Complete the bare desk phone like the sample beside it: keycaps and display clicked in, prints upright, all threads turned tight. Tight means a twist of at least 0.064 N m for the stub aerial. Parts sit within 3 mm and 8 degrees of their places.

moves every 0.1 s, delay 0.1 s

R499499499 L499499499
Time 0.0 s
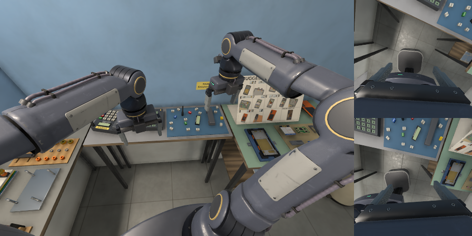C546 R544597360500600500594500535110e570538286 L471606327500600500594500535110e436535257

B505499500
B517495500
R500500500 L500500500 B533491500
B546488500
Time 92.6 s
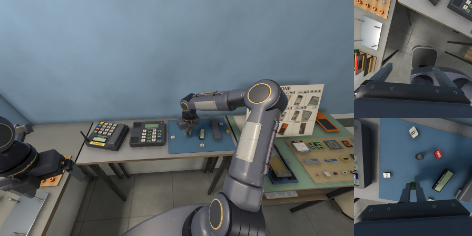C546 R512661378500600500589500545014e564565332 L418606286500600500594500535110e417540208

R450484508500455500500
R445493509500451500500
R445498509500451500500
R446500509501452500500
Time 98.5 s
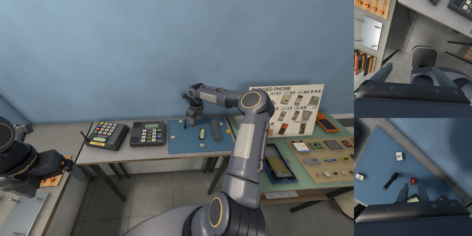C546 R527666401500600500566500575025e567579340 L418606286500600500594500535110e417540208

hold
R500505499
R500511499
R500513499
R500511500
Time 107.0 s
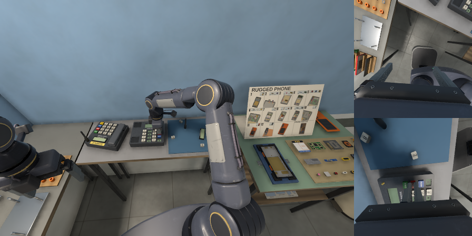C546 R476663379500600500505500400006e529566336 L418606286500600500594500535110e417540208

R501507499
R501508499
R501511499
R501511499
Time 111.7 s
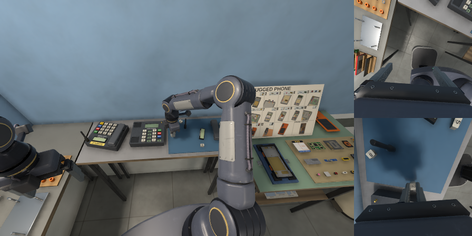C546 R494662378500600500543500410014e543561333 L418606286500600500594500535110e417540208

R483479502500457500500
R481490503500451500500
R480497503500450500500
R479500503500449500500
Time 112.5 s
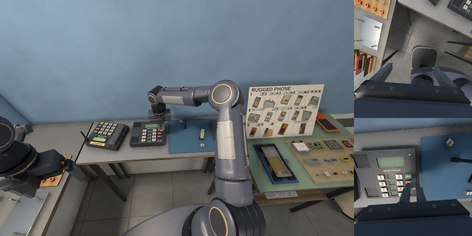C546 R477657381500600500596500526014e539572341 L418606286500600500594500535110e417540208

R479500503501449501500
R480500503501449500500e488518509
R480499503501448500500e486520510
R481499503500451500500
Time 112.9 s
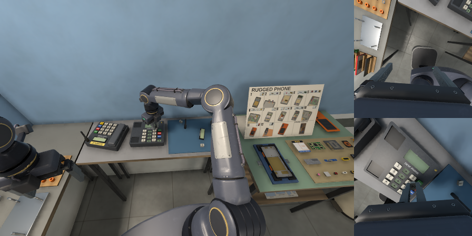C546 R468657382500600500553500585014e534579344 L418606286500600500594500535110e417540208

R481499503500453500500
R485500503500461500500
R489500501501473500500
R495499500501485500500
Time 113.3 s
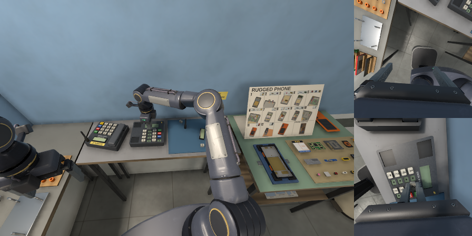C546 R462657383500600500501500600014e529583346 L418606286500600500594500535110e417540208

R498499500
R501503500
R501507499
R501505499500500500500
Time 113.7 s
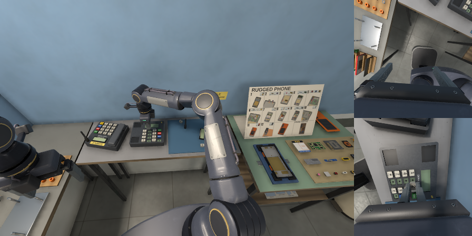C546 R461658384500600500496500600014e528584346 L418606286500600500594500535110e417540208

hold
hold
hold
R501505499
R501511499
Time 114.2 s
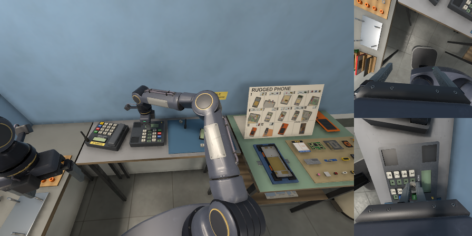C546 R461659384500600500496500600014e528585346 L418606286500600500594500535110e417540208

R501513499
R501509499
R501507499
R501506499
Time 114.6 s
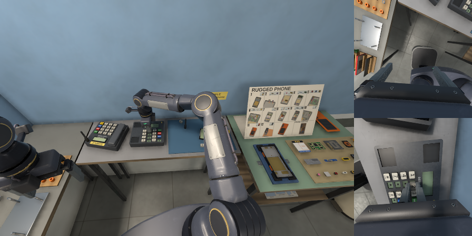C546 R461664384500600500496500600014e528586347 L418606286500600500594500535110e417540208

R501507499
R501508499
R501509500e500509503
R501511500
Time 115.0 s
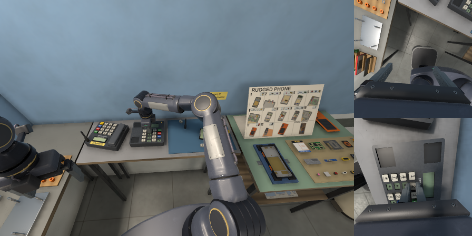C546 R461666384500600501496499600014e528588348 L418606286500600500594500535110e417540208

R501508500
R501504500
R501500499
R501497499
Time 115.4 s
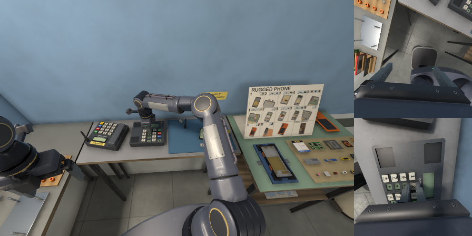C546 R461666384500600500496500600014e528588347 L418606286500600500594500535110e417540208

hold
hold
R501499499
hold
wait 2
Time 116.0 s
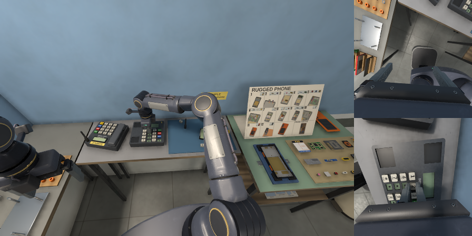C546 R461666383500600500496500600014e528588347 L418606286500600500594500535110e417540208

R501499499500500500540
R501499499500500500540
R501499499500500500540
R501499499500500500540
R501499499500500500533
hold
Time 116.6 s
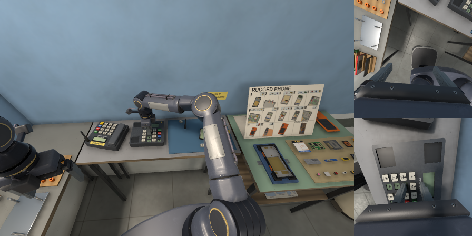C546 R461665383500600500496500600051e528588347 L418606286500600500594500535110e417540208

hold
hold
R500497499
R501490500
R505486502500502500500
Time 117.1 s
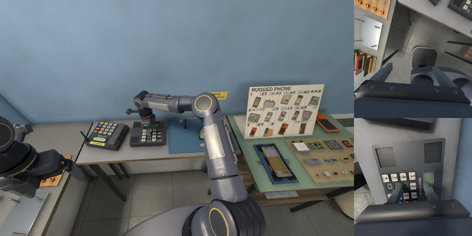C546 R461665383500600500496500600055e528587347 L418606286500600500594500535110e417540208

R514488506500506501500
R526493512500512501500
R541496520500519502500
R551498525500525503500e537496500
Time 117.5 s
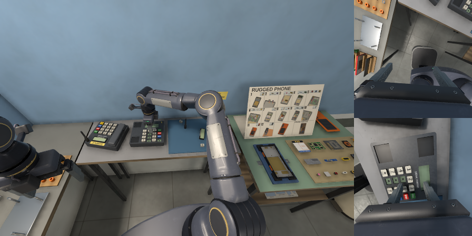C546 R468661387499600500508500600055e536584347 L418606286500600500594500535110e417540208

R557499528501528503500e539497499
R558499528501528502500e535497497
R557499528501527502500e531498496
R549500524501524502500
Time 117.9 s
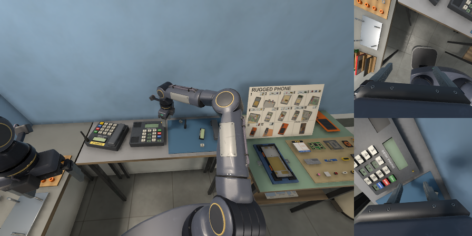C546 R491660399496600502545500589055e551582345 L418606286500600500594500535110e417540208

R537499518501518501500
R521501510501510501500
R509507504
R503512500500501500500
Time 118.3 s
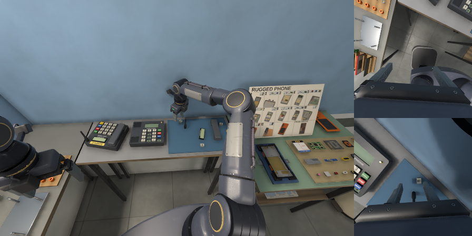C546 R505661406494600505564500577055e556582344 L418605286500600500594500535110e417540208

R500513499
R500509499
hold
R500500499
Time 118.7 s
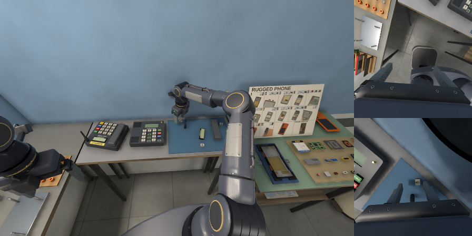C546 R505666406495600504564500576055e556584345 L418605286500600500594500535110e417540208

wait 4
R499499499
hold
hold
hold
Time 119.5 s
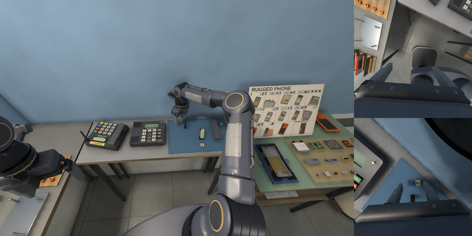C546 R505666406495600504564500577055e556584345 L418605286500600500594500535110e417540208

R501505499
R501511499
R501513499
R500511499
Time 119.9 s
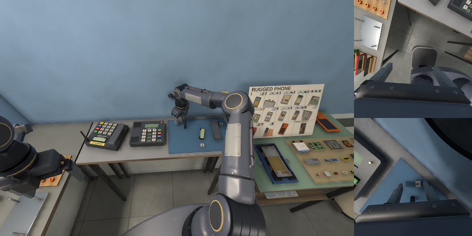C546 R505669406495600504564500577055e555586346 L418605286500600500594500535110e417540208

R500507499
R500504499
R501501499
hold
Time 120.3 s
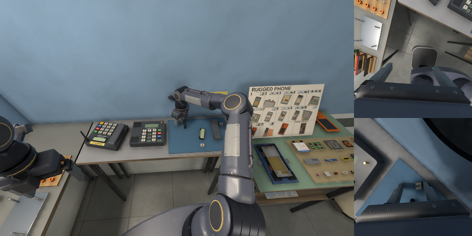C546 R505672406495600504564500577055e555587346 L418605286500600500594500535110e417540208

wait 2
R500499499500500500460
R500499499500500500460
R500499499500500500460
R500499499500500500460
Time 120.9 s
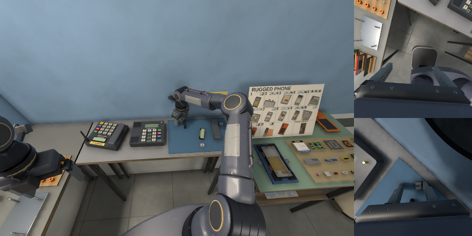C546 R505672406495600504564500577038e555587346 L418605286500600500594500535110e417540208

R500499499500500500462
hold
hold
hold
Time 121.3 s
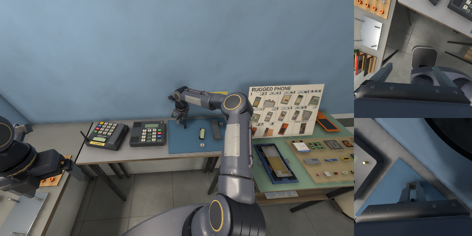C546 R505672406495600504564500577014e555587346 L418605286500600500594500535110e417540208

hold
hold
R500495499
R500489499500501500500
R495477496500507500500
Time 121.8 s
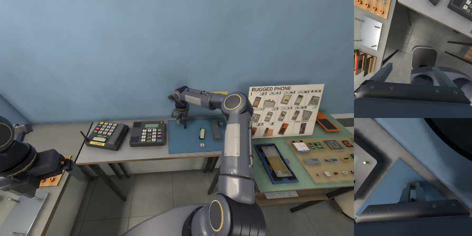C546 R505670406495600504565500576014e555586346 L418605286500600500594500535110e417540208

R489464491500518500500e496479492
R481463484500531500500e491475491
R472474478500543500500e483476491
R468488474500550500500e475480493
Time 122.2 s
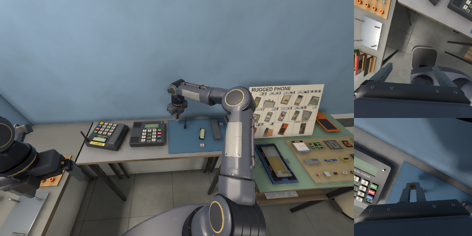C546 R497658400497600506590500544014e551577343 L418606286500600500594500535110e417540208

R466495473500554500500e471483493
R466498473500555500500e469486494
R466500472500556500500e467489494
R466500472500556500500e467491493
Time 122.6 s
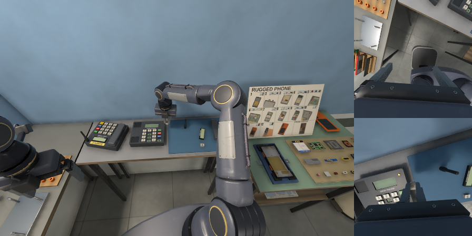C546 R483657389503600507595500469014e539570340 L418606286500600500594500535110e417540208

R466500472500556500500
R466499473500555501500
R466499473500554501500
R471499476500548500500
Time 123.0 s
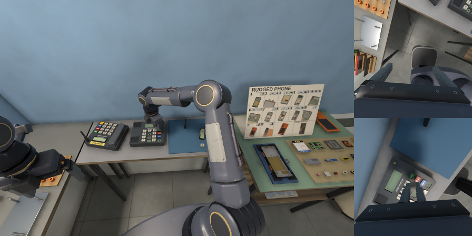C546 R469657378506600503544500410014e525567336 L418606286500600500594500535110e417540208

R477499480500539500500e478500494
R484499486500527500500
R493499493500513500500
R499502497
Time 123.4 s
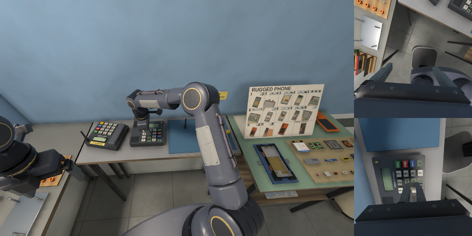C546 R462656372507600500506500400014e518567334 L418606286500600500594500535110e417540208

R501505499500501501500
R501506500
hold
hold
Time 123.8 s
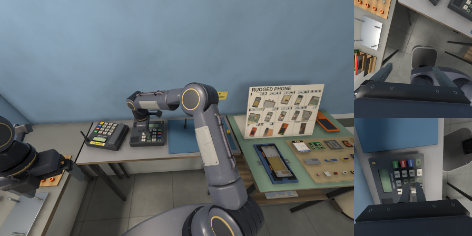C546 R461659372507600500505500400014e518567334 L418606286500600500594500535110e417540208

R501499499
hold
R501503499
R502508500
R502512500
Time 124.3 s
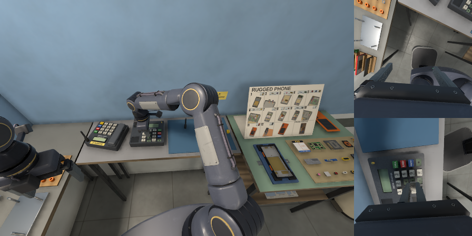C546 R462660372507600500505500400014e518568334 L418606286500600500594500535110e417540208

R501510500
R501508499
R501506499
R501504499
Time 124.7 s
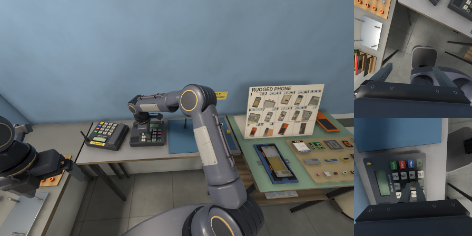C546 R462664372507600500505500400014e517569335 L418606286500600500594500535110e417540208

R501503499
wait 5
R501500500
hold
hold
hold
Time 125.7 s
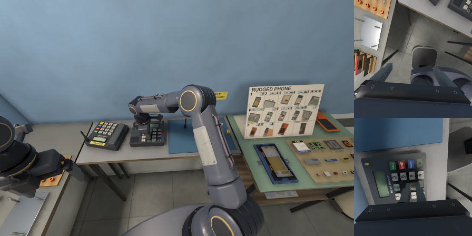C546 R462665372507600500505500400014e517570336 L418606286500600500594500535110e417540208

R501504499
R501507499
R502510499
R501512500
R501510500
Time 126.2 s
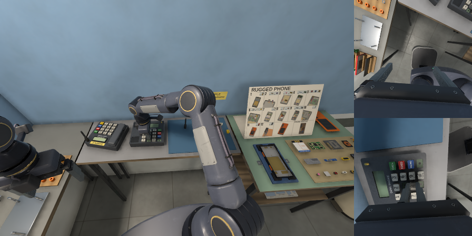C546 R462665373507600500505500400014e516570336 L418606287500600500594500535110e417540209

R501506500
R501502500500500500500
R501499500
hold
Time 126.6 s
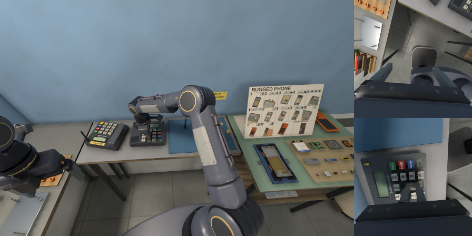C546 R462665372507600500505500400014e516570336 L418606286500600500594500535110e417540208

R501498499
hold
hold
R501498500500500500511
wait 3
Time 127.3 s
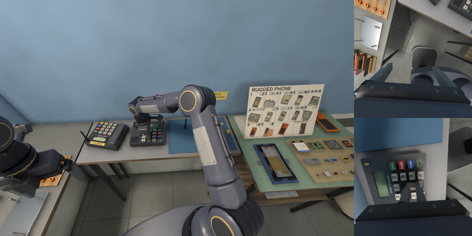C546 R462665372507600500505500400014e517570335 L418606286500600500594500535110e417540208

hold
hold
R501497499
R502490499
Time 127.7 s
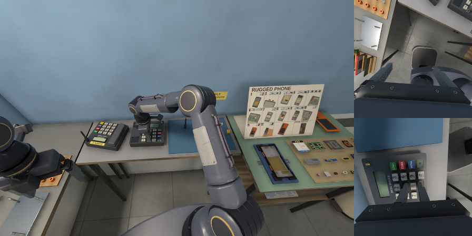C546 R462665373507600500505500400025e517569335 L418606286500600500594500535110e417540208

R510488500500497500500
R522491501500492500500e521492501
R540495505500486501500
R556497507500481501500
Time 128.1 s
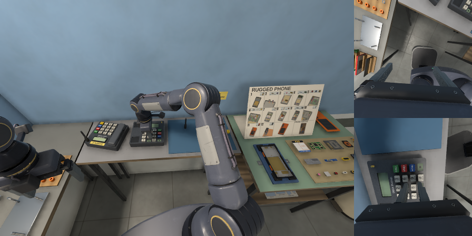C546 R468661373507600501512500401025e525566335 L418606286500600500594500535110e417540208

R568499509500477501500
R569499508500476501500
R572500509499475501500e554493493
R570499508499475501500e552496491
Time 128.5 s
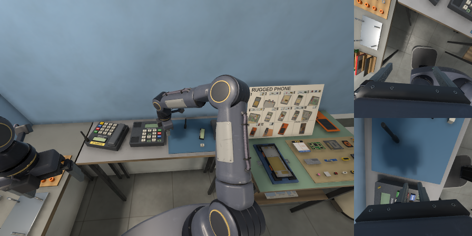C546 R495661377504600503544501410025e546560332 L418606286500600500594500535110e417540208

R570500509499475501500e548497488
R570499508499475501500e544498486
R571500508499475500500e541500485
R571500508499475500500e538502485
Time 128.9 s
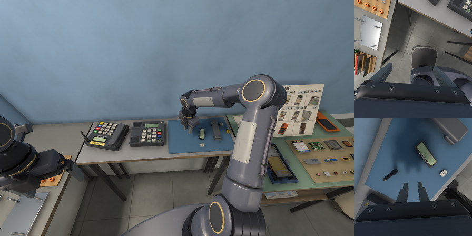C546 R524661381502600502573500431025e566559326 L418606286500600500594500535110e417540208

R570500508499475500500e534504486
R570499508499475500500e532506487
R570499508499475500500e530509488
R568499508499475500500
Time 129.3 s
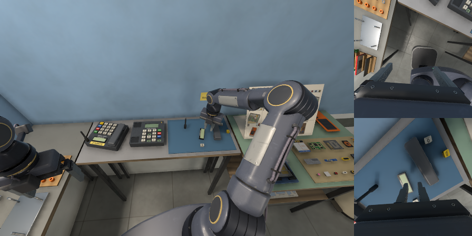C546 R554661384501600501592500461025e579562320 L418606286500600500594500535110e417540208

R560500507499478500500
R547499505499483500500
R530501503500489500500
R514505501
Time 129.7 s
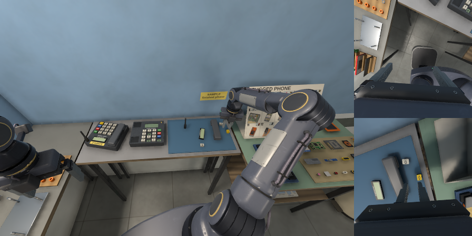C546 R577661387500600500599500488025e586566318 L418605286500600500594500535110e417540208

R503509499500498500500
R500511499
R500509499
hold
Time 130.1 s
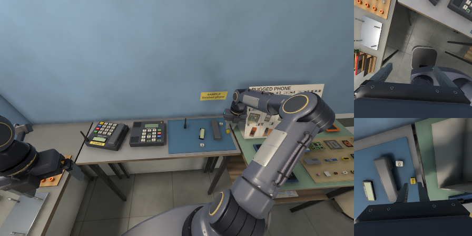C546 R579665388499600500600501492025e587568320 L418605286500600500594500535110e417540208

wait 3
R499499499
hold
R499498499
R499498499
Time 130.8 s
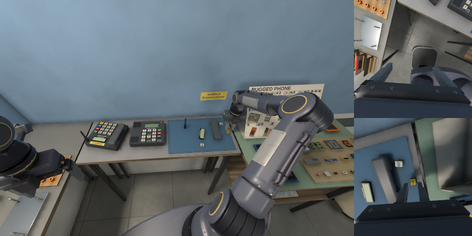C546 R579666387500600500600500491025e587568320 L418605286500600500594500535110e417540208

hold
hold
R500505499
R500511499
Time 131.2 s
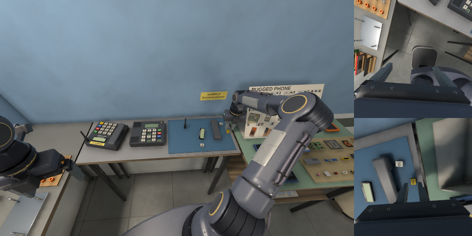C546 R579666388500600500600500491025e587568320 L418605286500600500594500535110e417540208

R500513500
R500511500
R500507499
R500504499
